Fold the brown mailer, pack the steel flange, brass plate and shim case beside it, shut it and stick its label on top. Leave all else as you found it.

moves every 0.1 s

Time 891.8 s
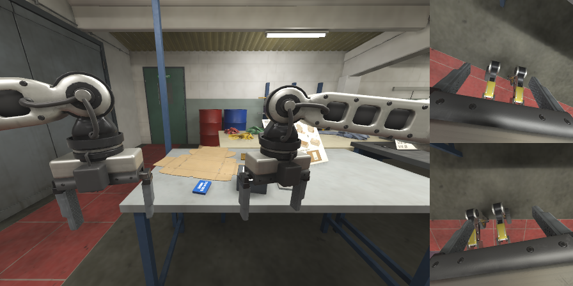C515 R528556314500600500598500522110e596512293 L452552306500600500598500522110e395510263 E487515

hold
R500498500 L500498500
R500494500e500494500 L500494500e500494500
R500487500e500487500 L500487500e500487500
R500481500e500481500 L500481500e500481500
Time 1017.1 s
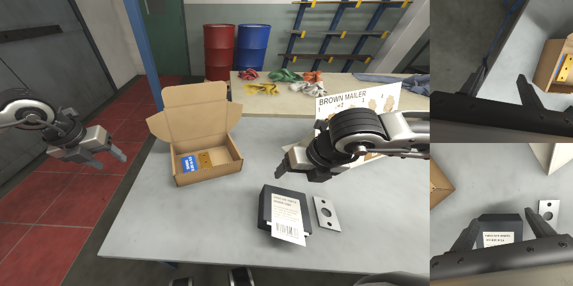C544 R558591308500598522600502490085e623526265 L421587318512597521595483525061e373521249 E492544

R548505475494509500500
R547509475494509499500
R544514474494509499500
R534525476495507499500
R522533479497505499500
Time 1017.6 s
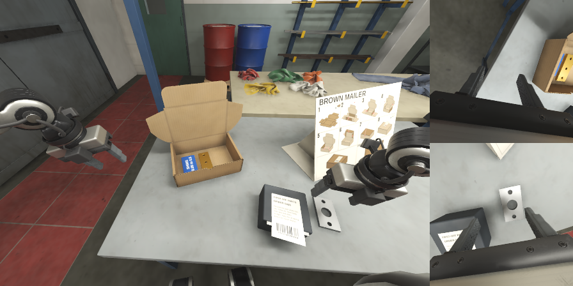C544 R581598294502599512597501475085e627541233 L421587318512597521595483525061e373521249 E492544

R510524488498503499500
hold
hold
R500500500
R501503501
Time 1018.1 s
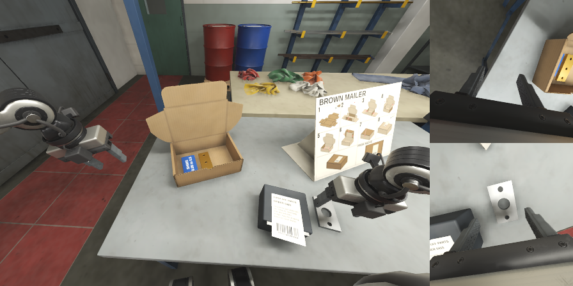C544 R583604291503599510596500473085e626541230 L421587318512597521595483525061e374521249 E492544

R505521505500501500500e503488510
R509538508500502500494e504480522
R507538506e503484524
R502525502e501492518
R500511500e501496507
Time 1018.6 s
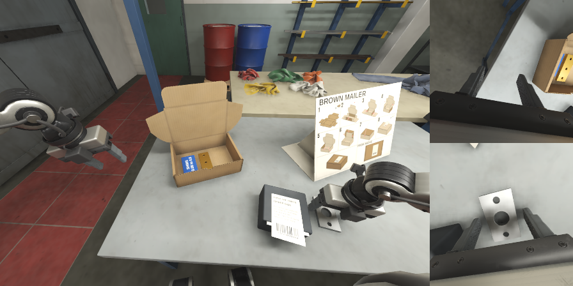C544 R586618293503599510596500471079e628535238 L421587318512597521595483525061e374521249 E492544

R500503500
hold
R500500500500500500460
R500500500500500500460
R500500500500500500460
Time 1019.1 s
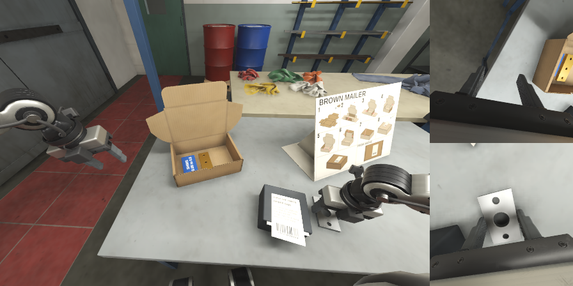C544 R586619294503599510596500471056e628534239 L421587318512597521595483525061e374521249 E492544

R500500500500500500490
R500499500500500500490
R500492500500500500490
R500484503
R499478520
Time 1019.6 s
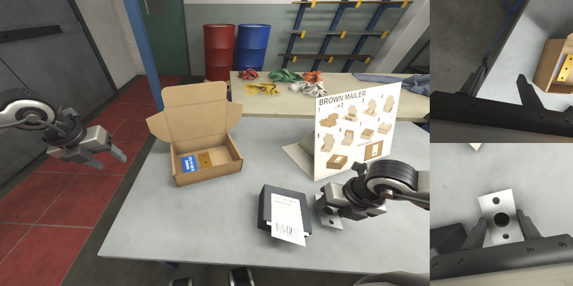C544 R586615295503599510596500471056e628534238 L421587318512597521595483525061e374521249 E492544

R496475538500499500500
R486475546500495500500
R474478544500491500500
R464482538501489499500
R458485534501489500500
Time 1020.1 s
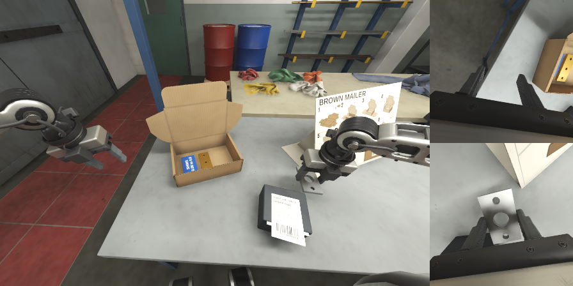C544 R574604316502599510599499484056e625532261 L421587318511597521595483525061e374521249 E492544

R454487530501489500500
R452489527500489500500e474488552 Le500501500
R450490524500489500500e470488549
R450491522501489500500e466490545
R449492521501489500500
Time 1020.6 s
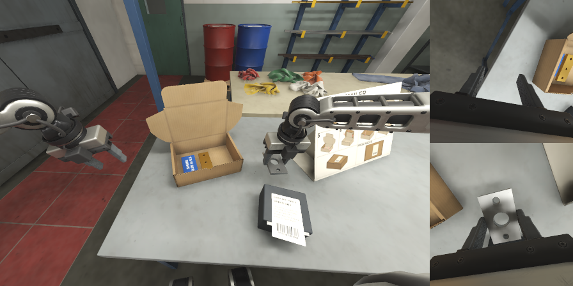C544 R548599330501599511600499504056e610526288 L421587318511597521595483525061e374521249 E492544

R448492521500489501500
R448493520500489501500
R448494519500489500500
R448494519501489500500
R448495520501490500500
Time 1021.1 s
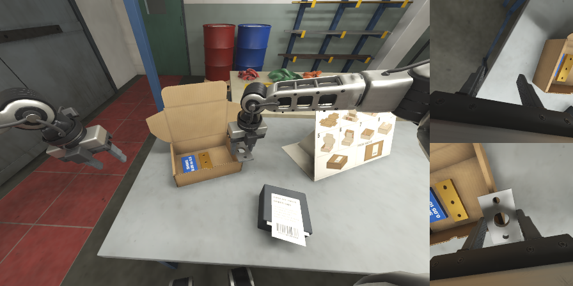C544 R520597341498599510597499524056e588525306 L421587318511597521595483525061e374521249 E492544

R450495524500493501500e452500520
R455495525e455499515
R473495516501499500500
R491497506
hold
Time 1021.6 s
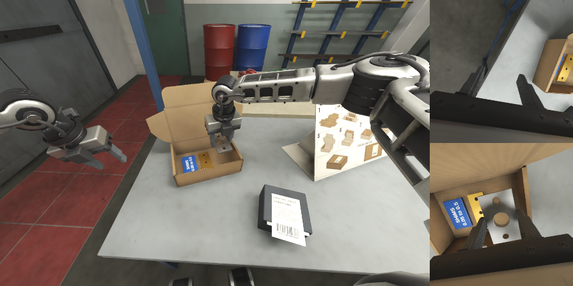C544 R504595349498599510596499529056e569525312 L421587318512597521595483525061e374521249 E492544

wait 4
R501499500
hold
hold
hold
R500520500
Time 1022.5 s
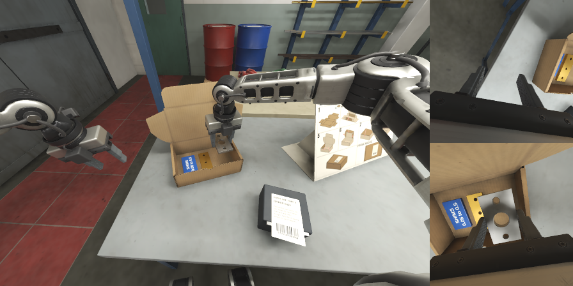C544 R505595349498599511596499529056e570525312 L421587318512597521595483525061e374521249 E492544

R500540500
R501548499
R500541500
R500530499
R500519499500500500510
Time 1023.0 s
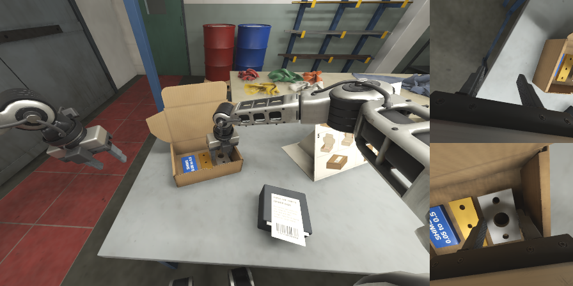C544 R505616349498599510596499529056e567536313 L421587318512597521595483525061e374521249 E492544

R500508500500500500506
hold
hold
R500496500
R500478500
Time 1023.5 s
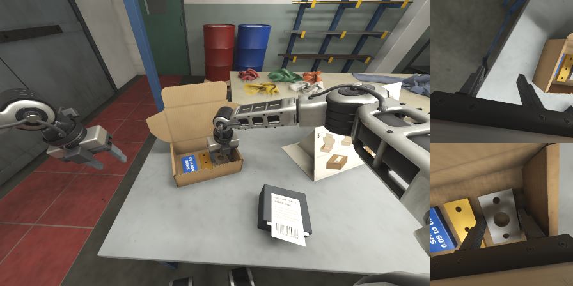C544 R505618349498599510596499529062e566537313 L421587318512597521595483525061e374521249 E492544

R500458500 L503500501501501501500
R500447500 L516496508504508506500
R503448501501499500500 L530493517506515512503
R518460506505491499500 L537489524507519515500
R534473511510483498503e534480488 L536487528508519516500
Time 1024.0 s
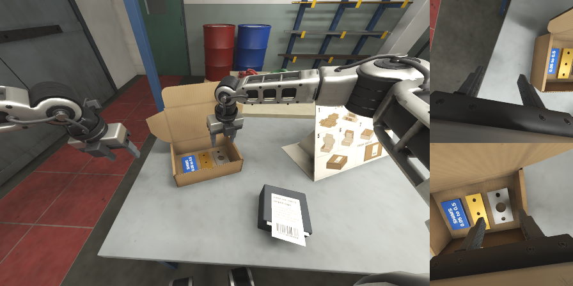C544 R507594350497599514594498534062e573525311 L431585325502596527600496506064e380517261 E492544

R541478516513479497500 L531484532509519516500
R539477519514479497500 L525481535509519516500
R533474524514479497500 L516477538508519515500e528483524
R525471529514478497500 L508477538507518514503e523484517
R512469534514478497500 L503485525505512509500
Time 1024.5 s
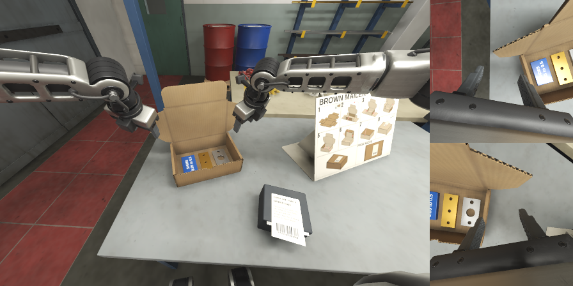C544 R526581361492593537574481565065e591519303 L442574343487590542593526474067e395508276 E492544

R501472535513480497500
R497482523508488498500
R498493508
hold
R500500500
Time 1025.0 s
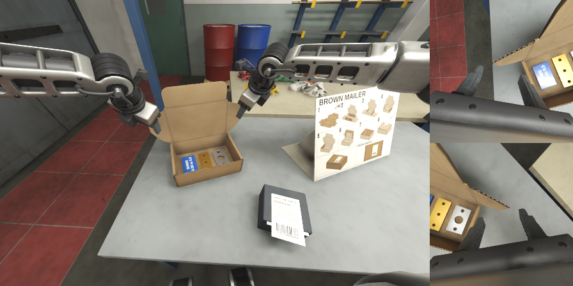C544 R526573371487588545560471574065e591518303 L443573346486588545591529471067e396508277 E492544

hold
hold
hold
R499501500
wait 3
R495508502 L504507506
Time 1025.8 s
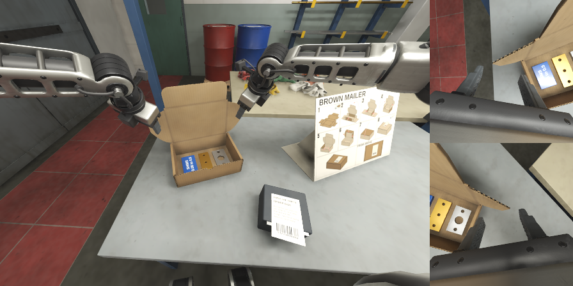C544 R526573371487588546560471574065e591518303 L443573346486588545591529471067e396508277 E492544

R489514504 L507514511
R487512502 L509512510
R489504498 L510504504500500500497
R494499492500502501500 L509499497501499499500
R498498488500503502493 L509499492501497498493
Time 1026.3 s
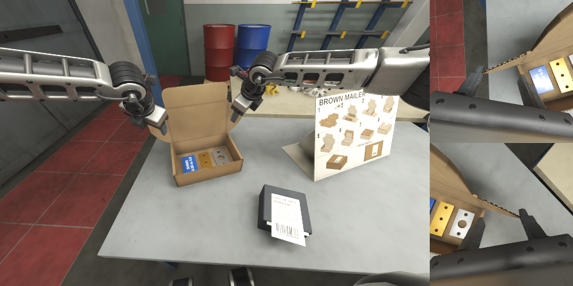C544 R522577370488588546563471573066e587519305 L446577348485588545592529473059e400510281 E492544

R497498486499506504500 L511498489501494496500
R494498484498508506485 L514498489501492495490
R491497482495510506500 L517497490503490493500
R491499483492512505494 L517499492504489493494
R492500487493512504500 L514499494504489494500
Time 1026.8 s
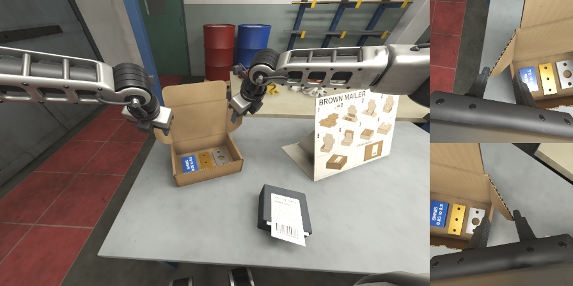C544 R520576362489590541578482561044e589518304 L452576343485587546598520492044e400509281 E492544

R493500490494510504494 L511499496503490494494
R493499491495509504500 L510499497502491495500
R493499492495510503494 L510499498502491495494
R492499492495510503500 L510498499503491495500
R492499494495511503493 L510498500503490494493
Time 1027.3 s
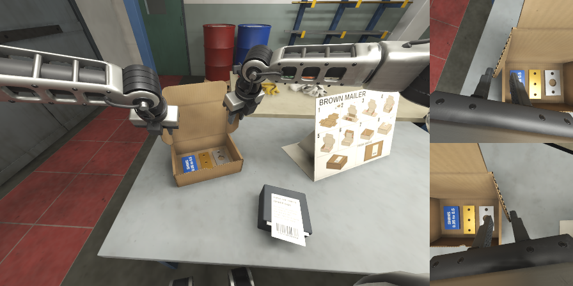C544 R516575358490593535588492546026e586518305 L457575342485586548599511511026e403509283 E492544

R492499494495512504500 L511498500503489494500
R492499494495512504487 L510499500503489494487
R494499496496511503500 L507499501503490494500
R496499498496510502487 L504499501503491495487
R498499499496510502500e493496502 L502499501503491495500
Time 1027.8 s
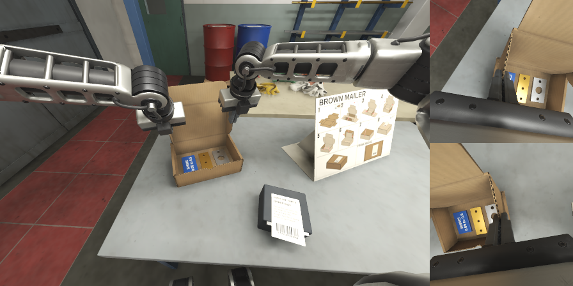C544 R514575356492595530596500527002e582517307 L461575342485586549595500530002e405510285 E492544

R497500498496509502500 L503499501503492495500
hold
R499500498498502501500 L501500500503498498500
R501502496501500502500 L502501497506499499500e500497499
R502504492505500503500 L503504493510500500500
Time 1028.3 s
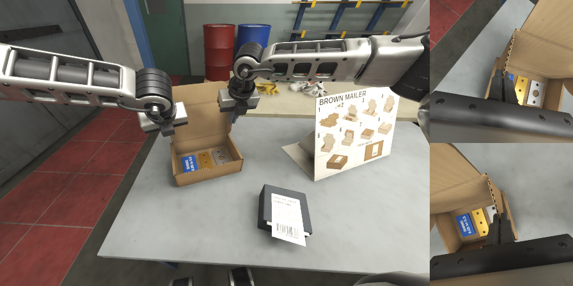C544 R513575355492594533598501520002e582516307 L462575341482584552593498536002e407510286 E492544

R503508489509500505500 L503507490514500502500
R504510487512500506500 L504509488517500503500
R504513486514500506500 L504511487519500503500
R504514486515500506500 L504513487520500503500
R504516487516500506500 L504514488520500503500
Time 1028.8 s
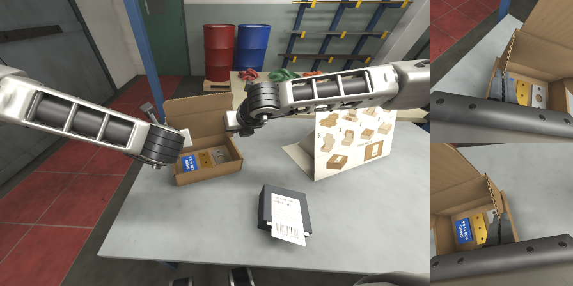C544 R515581349484579559598504521002e592520303 L463581334476562575594496534002e412512289 E492544

R504516487515500506500 L504515489519501503500
R503515489513500506500 L504514490517501503500
R502513491510499505518 L504512491515500502500
R503506493505499503500 L503507495509500500500
R505499493500499502522
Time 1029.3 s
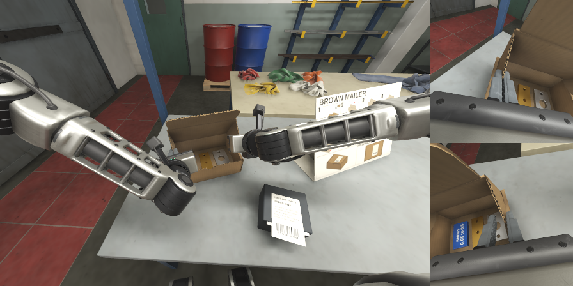C544 R517587344479563575597506522026e597530300 L465586330472541587594494533002e422522295 E492544

R508489489496501502500 L500499500501501498500
R513482485492503501504
R527480493485506501500
R540480503479509501504
R546480509476510501500
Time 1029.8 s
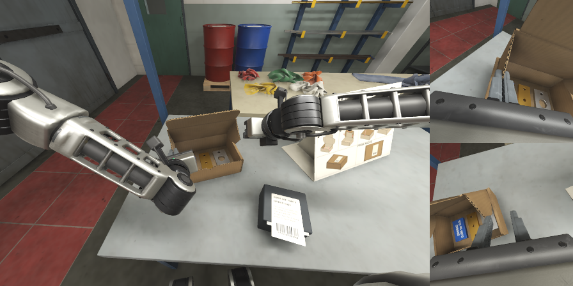C544 R531578341484579559599512510034e607523291 L465586330473542587594494533002e422522295 E492544

R542481508477509501500
R526487504485506501500
hold
hold
hold
